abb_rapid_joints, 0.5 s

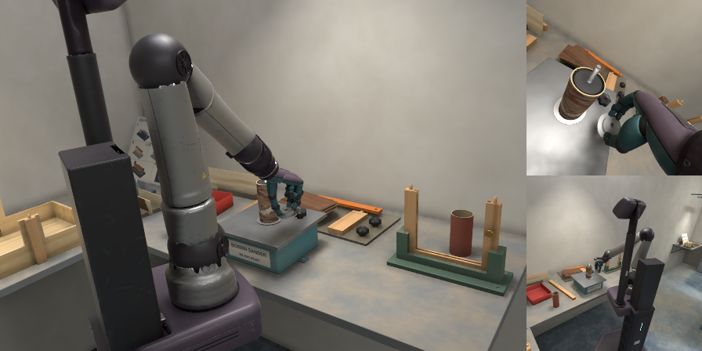R joints -40 -5 -3 133 -47 21 66, 372 189 965, 4 3 -100, 98 19 5, 30, tips 15 24 124, 24 68 125, 6 70 125, -10 43 56, -22 42 51. Torso joints 619. Base. Camera -180 -762 1427, 44 84 -32, 87 -49 -9
MoveAbsJ [-40.2,-5.2,-3.3,133.4,-47.5,21.2,66.2], vmax, fine, tool0;
g_MoveTo 30.3;
Set_thumb [15.2,23.9,124.3];
Set_index [23.6,68.4,125.2];
Set_middle [5.6,70.0,125.3];
Set_ring [-9.9,43.4,55.6];
Set_little [-21.8,41.5,50.9];
Set_torso [619.1];
Set_base [0.0,0.0,0.0];

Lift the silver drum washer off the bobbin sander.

MoveAbsJ [-37.5,2.2,-0.7,136.8,-74.9,15.6,95.3], vmax, fine, tool0;
g_MoveTo 15.5;
Set_thumb [15.4,34.9,122.2];
Set_index [22.6,63.3,124.2];
Set_middle [5.7,64.1,123.4];
Set_ring [-10.0,43.7,55.3];
Set_little [-21.4,41.5,50.9];
Set_base [0.1,0.0,0.0];
